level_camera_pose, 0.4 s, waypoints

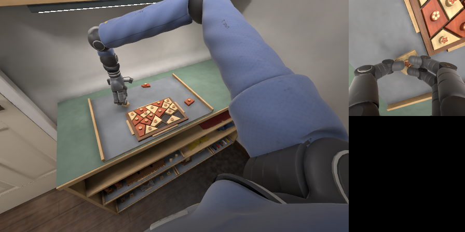R -309 540 638, 0 100 1, 3 1 -100, 5, tips 0 -16 158, 15 12 160, -15 11 160. Base. Camera 1434, 0 73 69, 100 0 0
R423635409500600501503501400005t500500500i500500500m500500500 B500500500

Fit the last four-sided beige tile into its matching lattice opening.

R458632401500600500500500400003t500501499i500498499m500498499
